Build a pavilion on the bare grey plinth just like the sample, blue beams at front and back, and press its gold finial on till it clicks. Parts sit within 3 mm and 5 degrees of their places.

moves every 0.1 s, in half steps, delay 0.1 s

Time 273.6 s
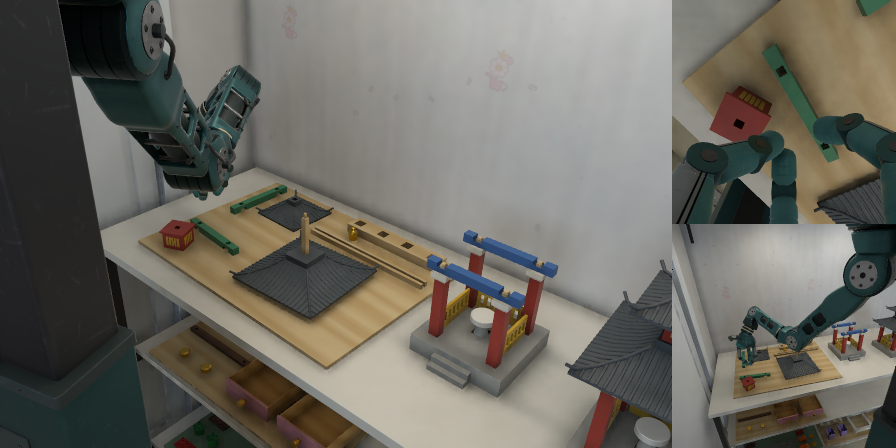C530 R431658550491599492595506468017t500491653i528516653m493504653e443610484

R500538500e500544500
R500530500e500542500
R500516500e500526500
hold
hold
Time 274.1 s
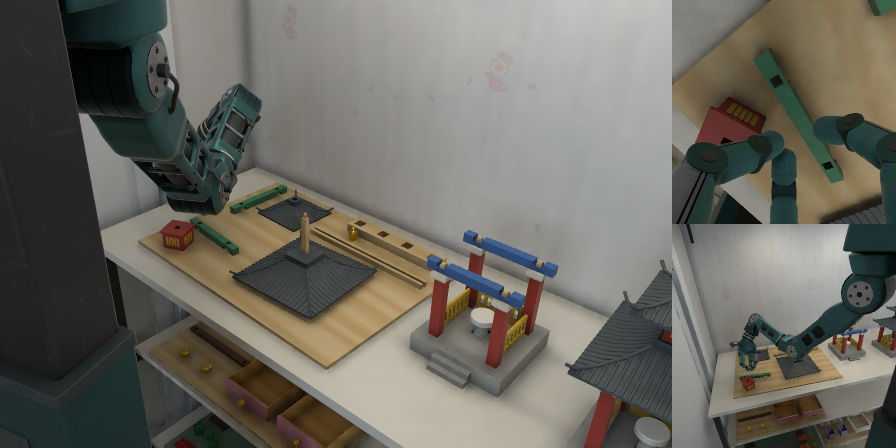C530 R431665550491599492595506468017t500491653i528516653m493504653e443621485

hold
hold
R497520496
R496538496
R495546493
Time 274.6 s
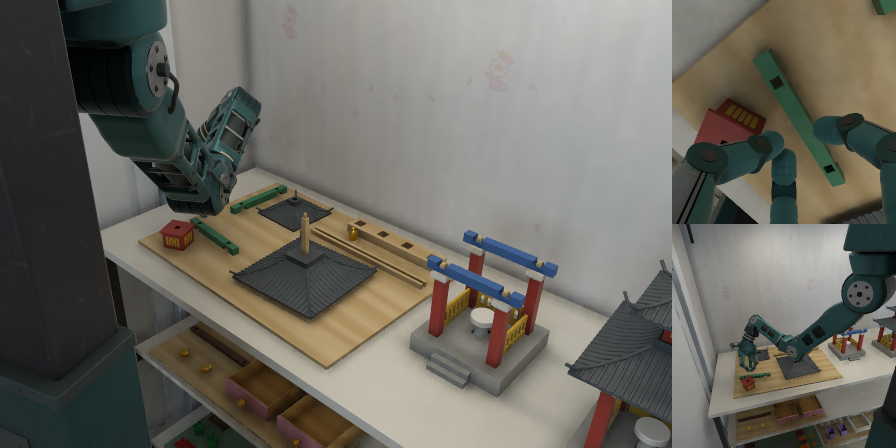C530 R430669549491599492595506468017t500491653i528516653m493504653e443621484

R496544496
R497542496
R500536500
R502524501
R503510504
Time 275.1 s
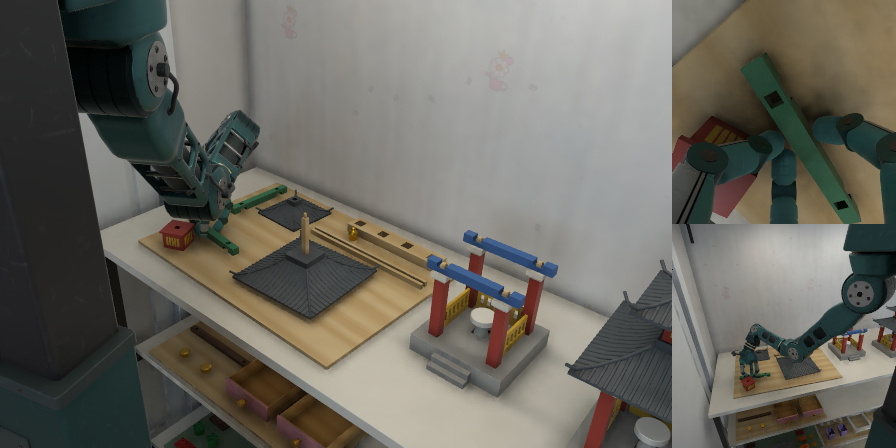C530 R430679549491599491595506468017t500491653i528516653m493504653e442622483

R504504502
Ri502501501
Ri504502501
Ri506504502
Rt500504500i499499501m503498500
Rt500505500i497498501
Rt500504499
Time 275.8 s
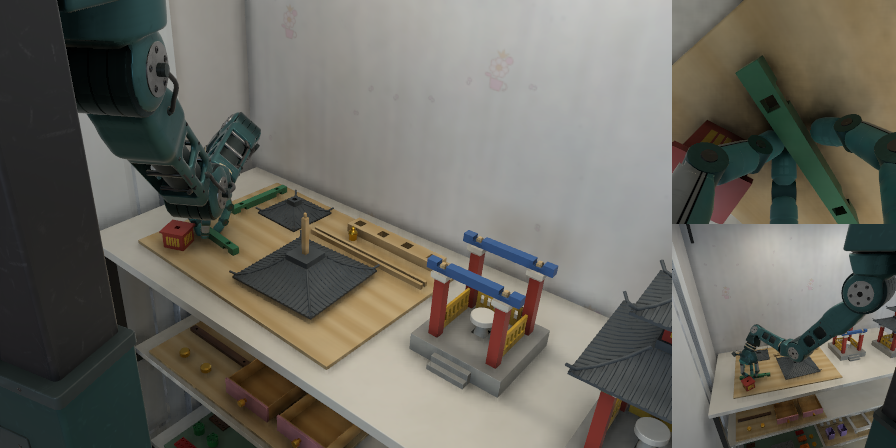C530 R430679549491599492595506468014t500492654i526515652m493504654e442622483

Ri496498500
Ri495497500m503498498
hold
Rt500504498i497498499m506497497
Rt500509495i491495496m512493493
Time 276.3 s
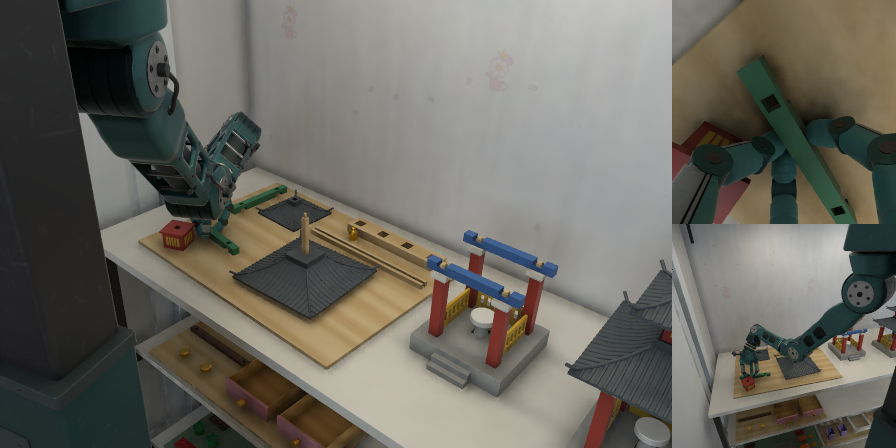C530 R430679549491599492595506468012t500493654i524514653m493504654e442622483

Rt500514493i485492493m518490489
R498500499500500500500t500515491i484491492m519489486
R500496500m519489487
R504486502
R506454501503500499500
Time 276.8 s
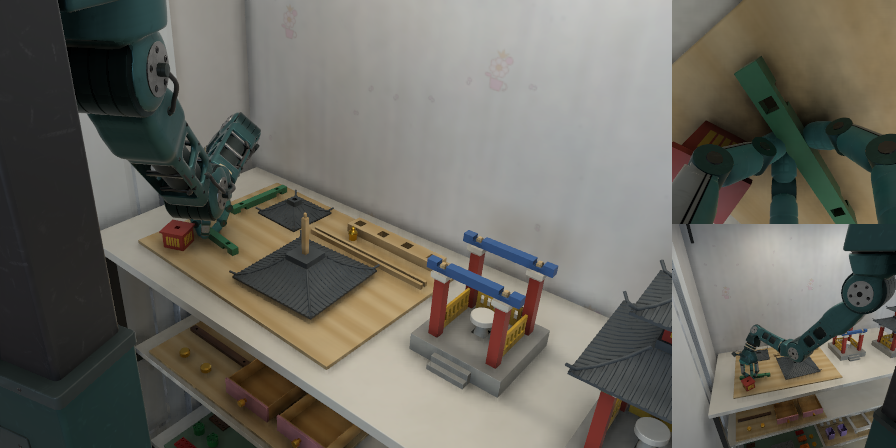C530 R430679549491599492595506468008t500494653i521512651m494503653e442622483

R509424500504502500500
R521406495507506499500
R534400490512508499500
R549402487513512500500
R563410482516514499500
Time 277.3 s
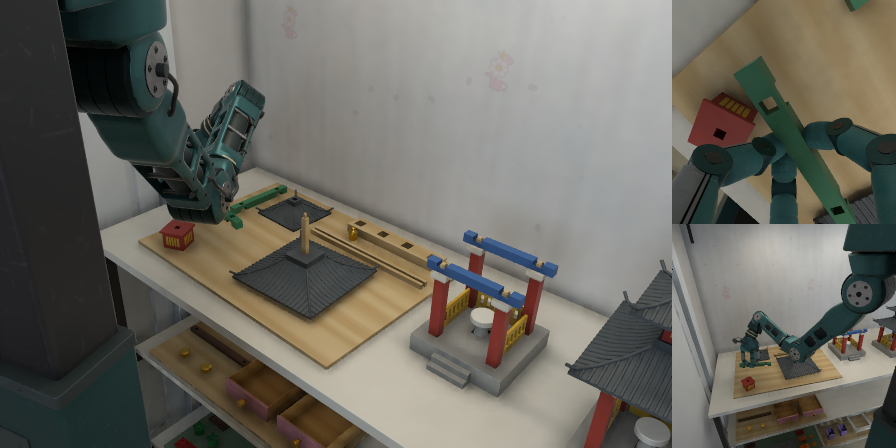C530 R435659548492600499593508465008t500494653i521512651m494503653e444623481

R576422478519518498500
R584434471519520498500
R590442467519524498500
R594452464518526496500
R594462460516526495500
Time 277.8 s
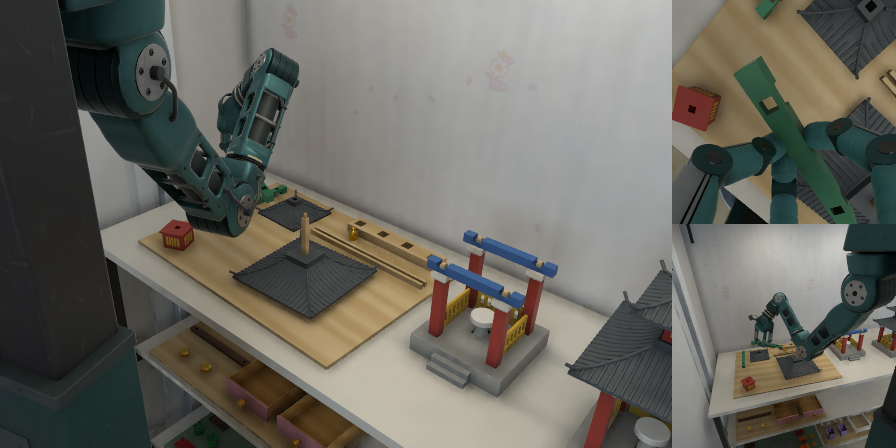C530 R458637541495598520585515449008t500494653i521512651m494503653e456626473

R596468456514526494500
R598476453513526493500
R598480448512528495500
R596484447509528496500
R597488446504528496500
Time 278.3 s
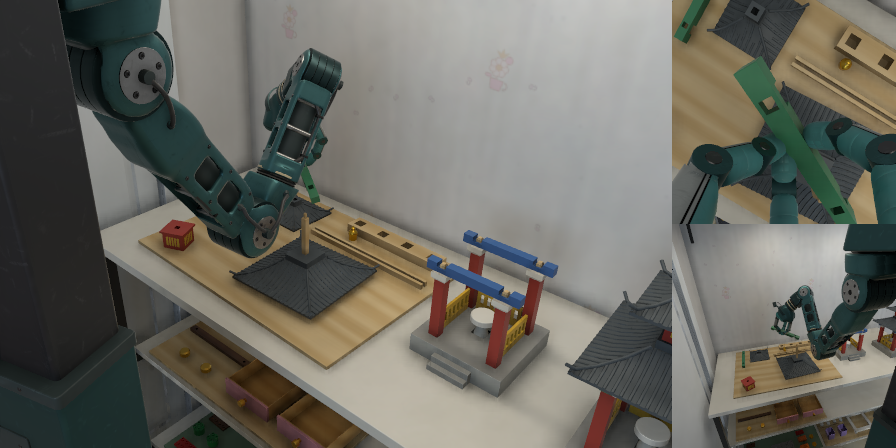C530 R485630529507594533570519431008t500494653i521512651m494503653e466628463

R595494445499528497500
R593496444498528499500
R594498442497528501500
R595498440494528504500
R595498440492528507500
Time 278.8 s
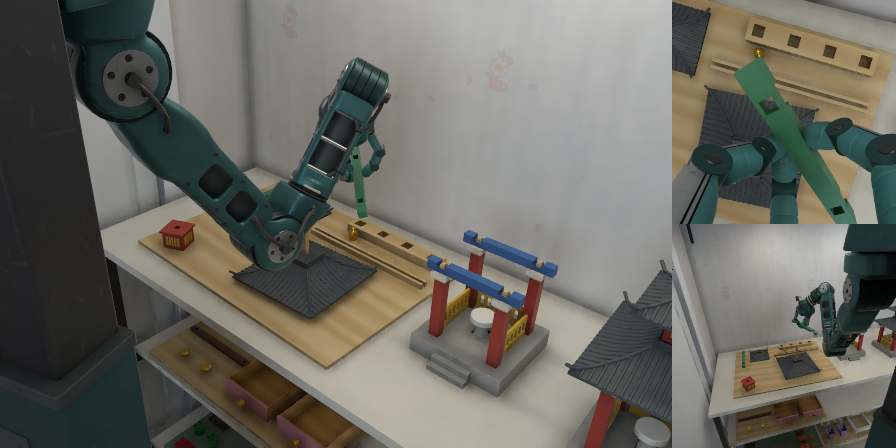C530 R509629515515594531552519417008t500494653i521512651m494503653e474627457

R593500439491528509500
R594500437490528511500
R592500437489528513500
R589498433488528514500
R588500432488528514500
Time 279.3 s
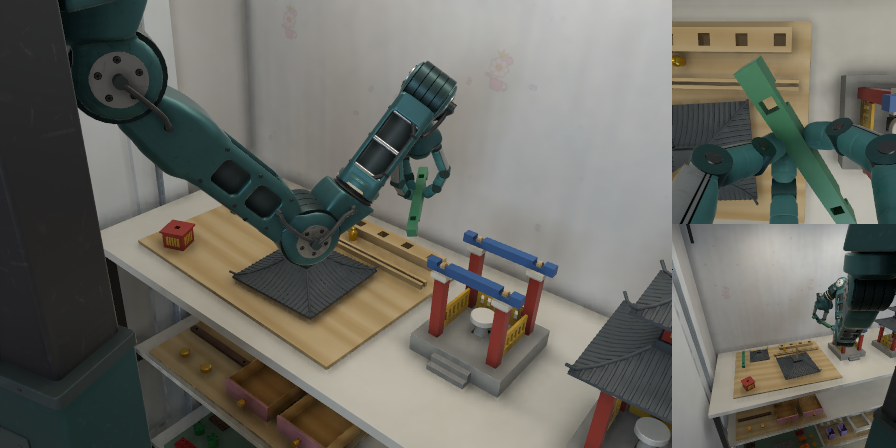C530 R537629496510598518524515404008t500494653i521512651m494503653e491617450

R585500429490528515500
R584500426492528516500
R581498422492528516500
R579502419493528514500
R574510419496526512500
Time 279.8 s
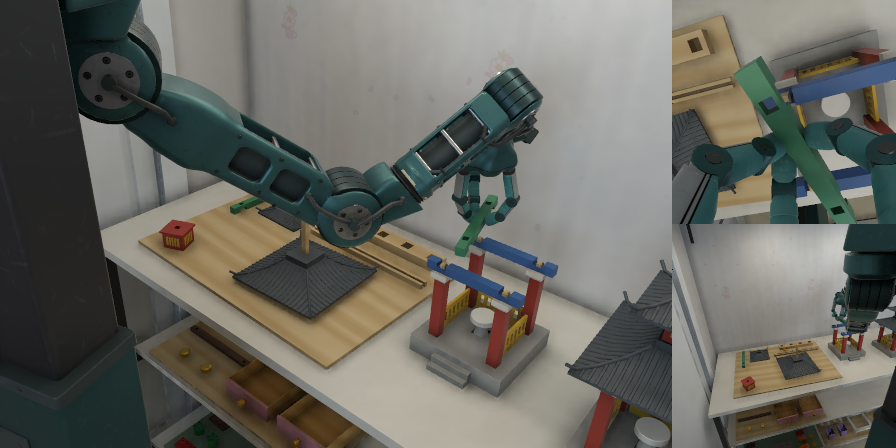C530 R557629478499600509499509400008t500494653i521512651m494503653e502606443

R568518422498524508500
R546530445498518504500
R524536470498510499500
R510526489
hold
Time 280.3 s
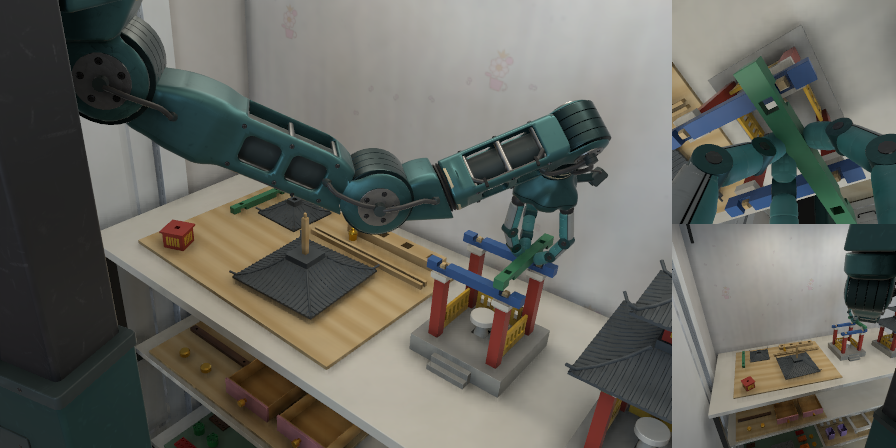C530 R572636460492599507480505402008t500494653i521512651m494503653e509597434

R499502502
hold
hold
hold
R498492495510500494500
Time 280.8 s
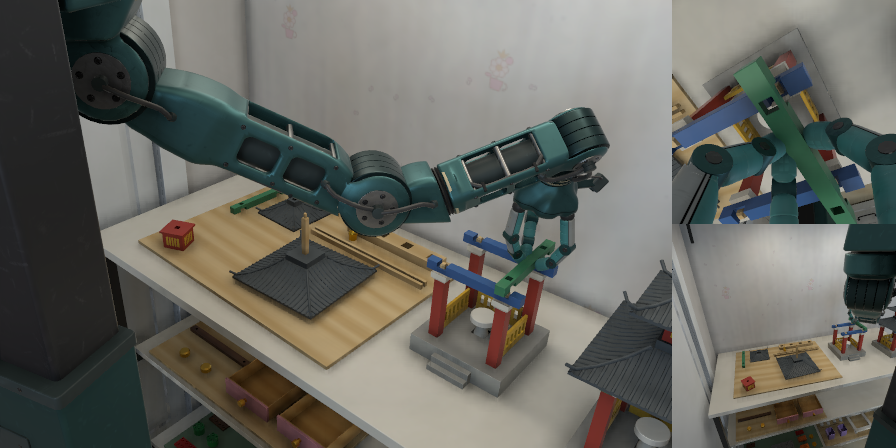C530 R572636460493600507480505402008t500494653i521512651m494503653e509597434

R495486488518500487500
R494488486518502487500
R496492491514500489500
R497498496
R499504502503500499500
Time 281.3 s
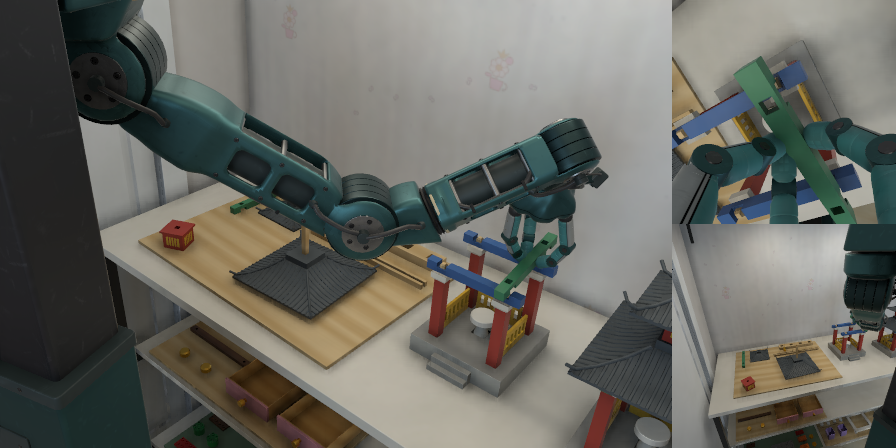C530 R572634458503598520481520404008t500494653i521512651m494503653e505605429

R504506504
R506506505
R503506508490500497500
R496512507479500494500
R495514506474500489500
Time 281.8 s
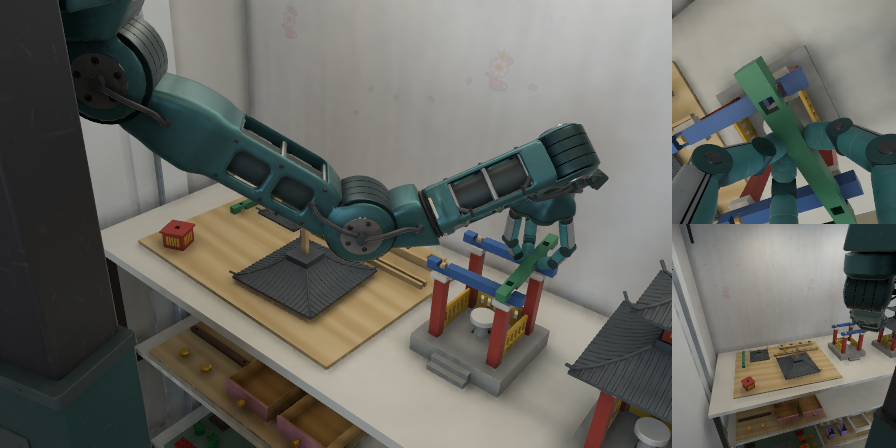C530 R572636460504599515481516403008t500494653i521512651m494503653e504605432

R494512504475502487500
R495510502484502492500
R499506502
hold
R503500504
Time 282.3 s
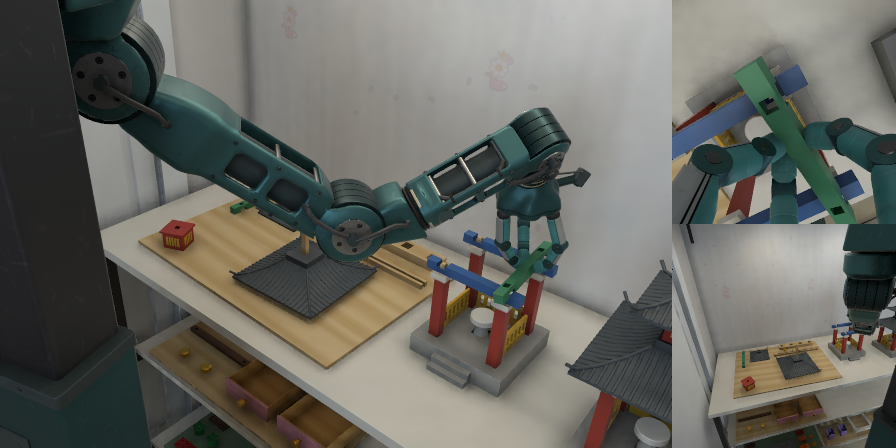C530 R572638460511599501481503402008t500494653i521512651m494503653e502608436

R499500506
R495500506502500501500
R496500500511498505500
R501500494519498512500
R504500487521500515500
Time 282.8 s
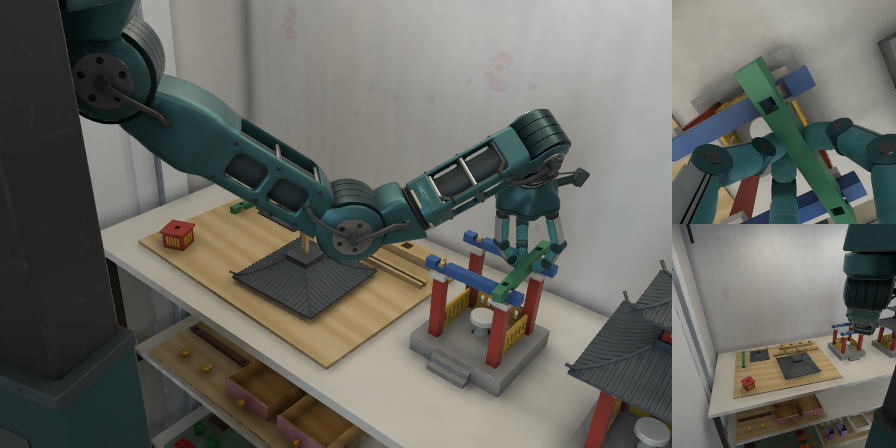C530 R571638461508599506482507402008t500494653i521512651m494503653e503607434

R504500487517500515500
R502498492511500510500
hold
hold
hold
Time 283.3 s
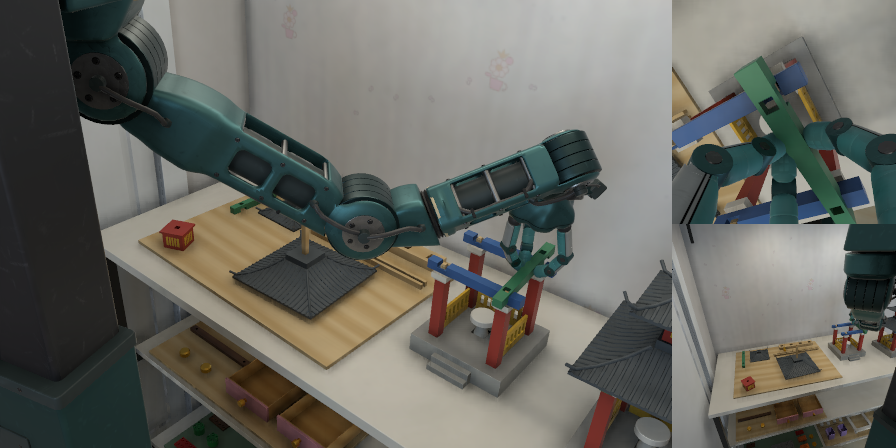C530 R572638459499599517480516403008t500494653i521512651m494503653e506604430

hold
hold
R502504501497500501500
R504504502
R504502504496500503500
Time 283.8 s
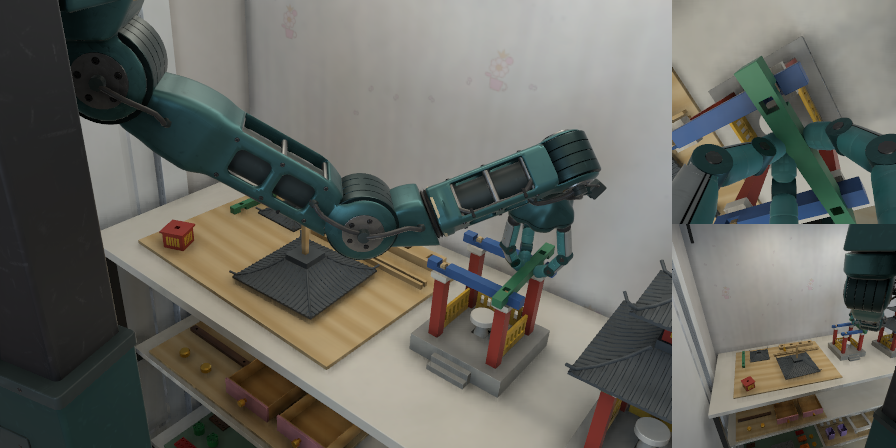C530 R572639459499599516480515403008t500494653i521512651m494503653e506603431

R506502505495500502500
R504504504490500497500
R501504503487500494500
R498502504492500494500
R499500502
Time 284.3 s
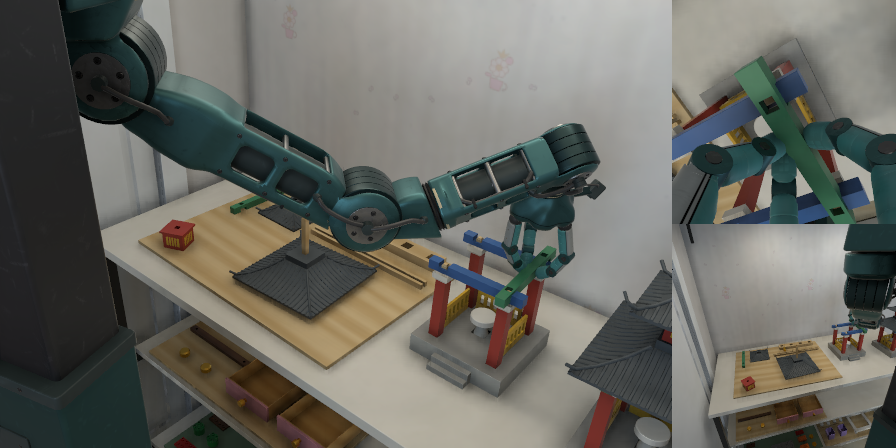C530 R573640460500600508481508402008t500494653i521512651m494503653e506603434

R498500499498500499500
hold
R500500500
hold
R498502499492500494500
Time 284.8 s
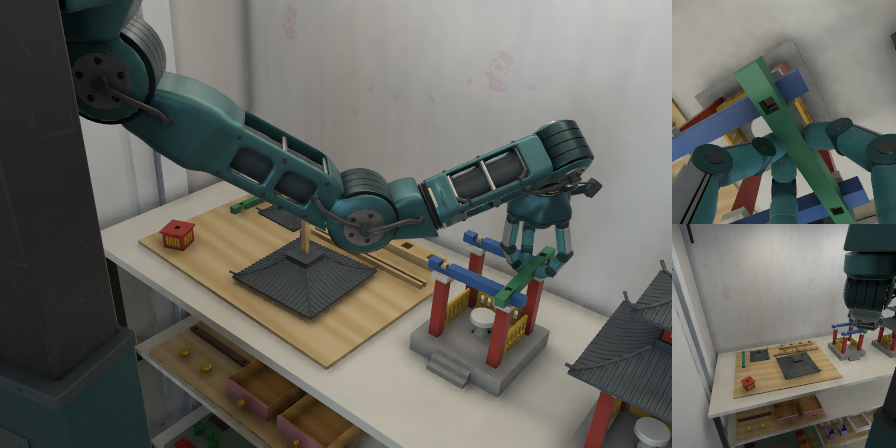C530 R573640460501600507481507402008t500494653i521512651m494503653e506603434

R494504499484500487500
R494504499485500490500
R497504501
R503502504497500501500
R502502505
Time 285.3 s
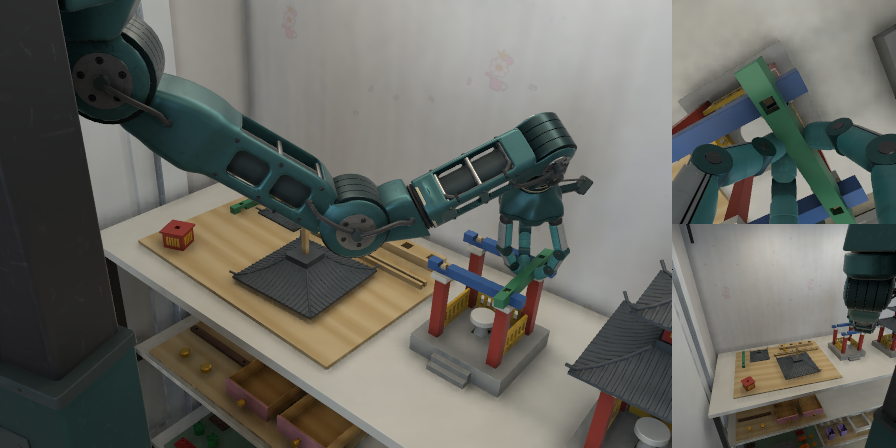C530 R572641460507600498481500402008t500494653i521512651m494503653e503606436

R499500506
R495502506499500502500
R498504504505500512500
R503504499512500521500
R505502494512500521500
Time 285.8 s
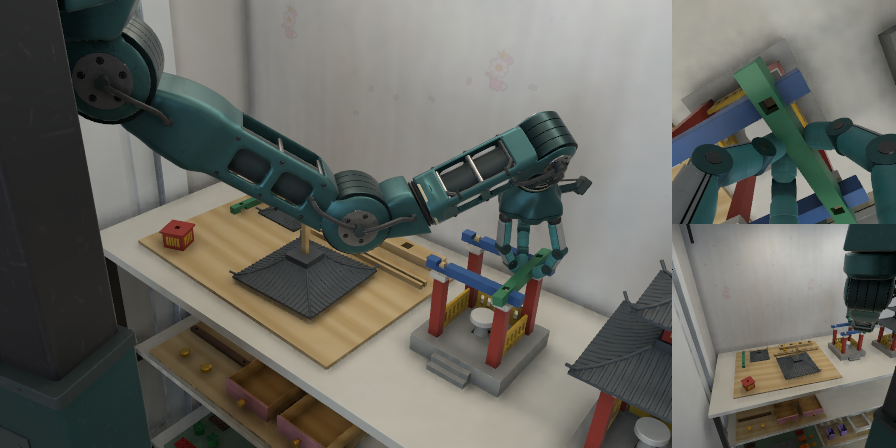C530 R572641461501600500481501402008t500494653i521512651m494503653e506602436

R505502494509502518500
R504502497505502512500
hold
R500502500
hold
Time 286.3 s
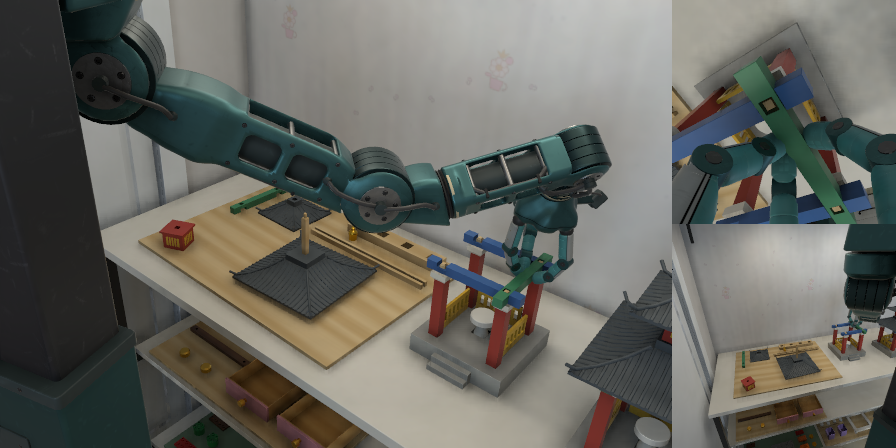C530 R572642460489599506480504402008t500494653i521512651m494503653e510596434

hold
hold
hold
Ri504502500
Ri503502499
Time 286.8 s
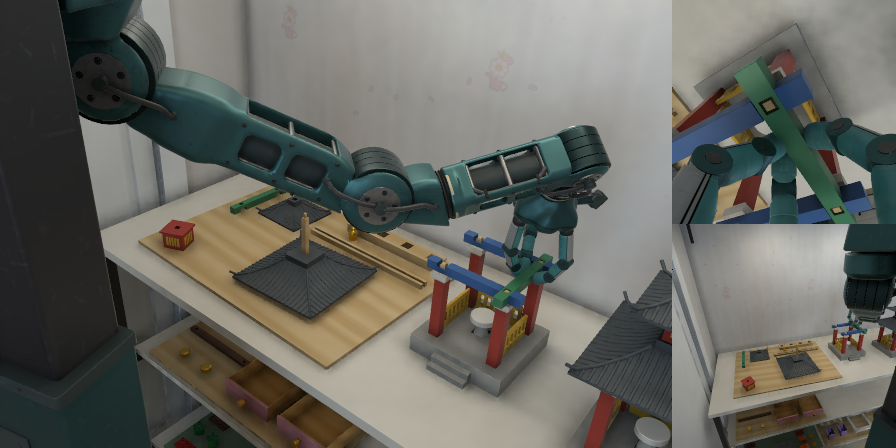C530 R572642460490599506480504402008t500494653i521512651m494503653e510596434

Ri503502499
Rt500514492i503502499
Ri504503499
Ri505503501
hold
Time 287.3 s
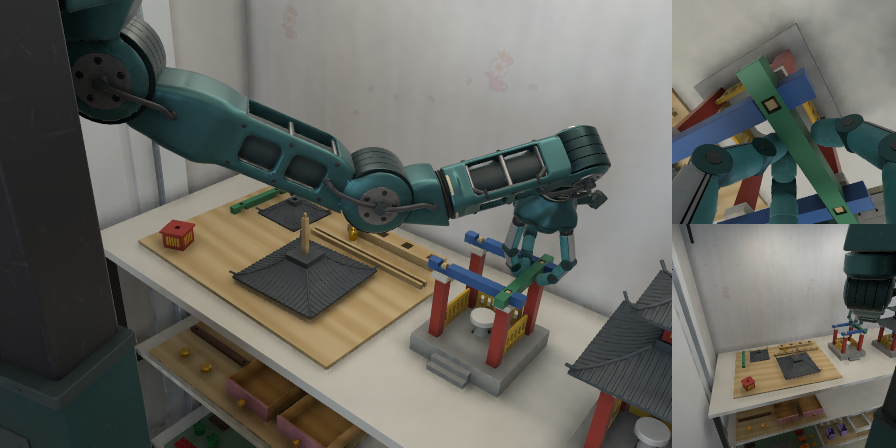C530 R572642460490599506480504402013t500494652i528516650m495503653e510596434

hold
Ri501500501
hold
Ri500500501
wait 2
R496500503
R494498504
R496488504
R497480501
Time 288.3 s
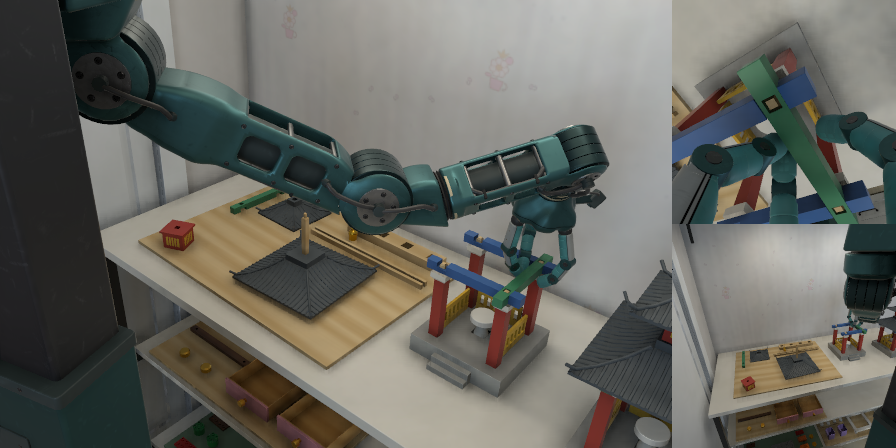C530 R572642461490599506480504402015t500494652i530518653m495503653e509597435

R500474500
R500478500
R500486500
hold
hold
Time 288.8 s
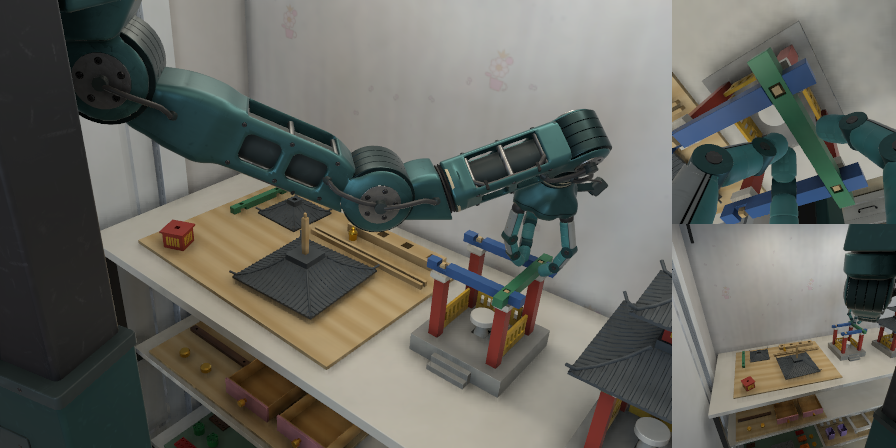C530 R572637461490599506480504402015t500494652i530518653m495503653e510596435

hold
Rt500496499i497498501m498501500
hold
Rt500496499i496498501
Rt500496499i496498501m500500499
Rt500496499i496498501m500500499
